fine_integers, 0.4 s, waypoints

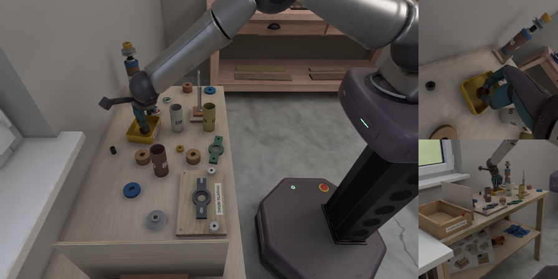R 727 -102 47, 0 0 -100, 43 -90 0, 12, tips 15 31 124, 24 58 126, 7 58 125, -10 43 56, -22 42 51. Base. Camera 506 493 572, 0 -71 -70, -100 -1 2
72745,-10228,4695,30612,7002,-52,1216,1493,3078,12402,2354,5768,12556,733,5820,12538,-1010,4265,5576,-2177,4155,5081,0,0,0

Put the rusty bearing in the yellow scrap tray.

72768,-10272,3238,30574,7004,123,64,1796,5803,11300,2154,4368,11956,569,4420,11833,-1062,4204,5622,-2104,4072,5158,9,-5,5
